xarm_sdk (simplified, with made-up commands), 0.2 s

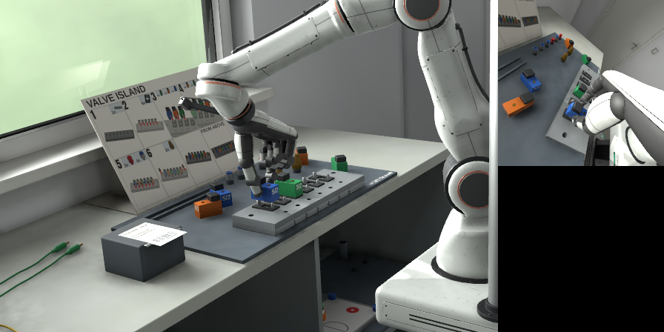R 507 88 89, -1 -1 -100, -1 -100 1, 9, tips 22 45 176, 23 87 179, 9 64 89, -15 61 80, -31 60 72. Base. Camera -564 1422 656, 61 -74 -29, -78 -62 -8
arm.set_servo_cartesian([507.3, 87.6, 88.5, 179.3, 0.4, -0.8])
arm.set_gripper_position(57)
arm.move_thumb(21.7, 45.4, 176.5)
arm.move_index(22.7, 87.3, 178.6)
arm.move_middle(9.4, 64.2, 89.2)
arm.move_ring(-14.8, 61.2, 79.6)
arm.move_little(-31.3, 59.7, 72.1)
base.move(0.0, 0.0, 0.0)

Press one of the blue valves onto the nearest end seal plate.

arm.set_servo_cartesian([507.1, 87.9, 85.8, 179.3, 0.4, -1.2])
arm.set_gripper_position(0)
arm.move_thumb(27.2, 84.4, 160.4)
arm.move_index(29.0, 48.1, 161.4)
arm.move_middle(9.4, 64.3, 89.2)
arm.move_ring(-15.1, 61.6, 79.3)
arm.move_little(-30.3, 59.0, 72.0)
base.move(0.0, -0.1, 0.0)
